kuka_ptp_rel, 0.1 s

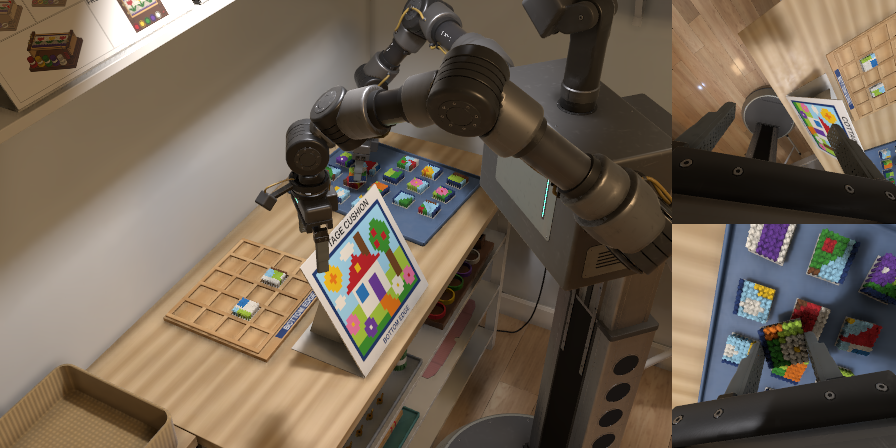R joints 39 95 -95 87 -27 3 -74, 226 -723 79, 12 -6 -99, -35 -94 1, 49. L joints 136 -13 -139 83 -31 50 -166, 536 -19 435, 0 0 -100, 0 -100 0, 110. Torso joints 847. Base. Camera 786 1043 1330, -21 -76 -61, -96 29 -3

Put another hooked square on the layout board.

R: PTP_REL {A1 0.85, A2 -1.26, A3 1.94, A4 2.34, A5 -2.70, A6 -2.40, A7 -1.87}
R: GRIP(39.1)
L: PTP_REL {A1 0.04, A2 0.04, A3 0.03, A4 0.08, A5 0.00, A6 -0.04, A7 0.02}
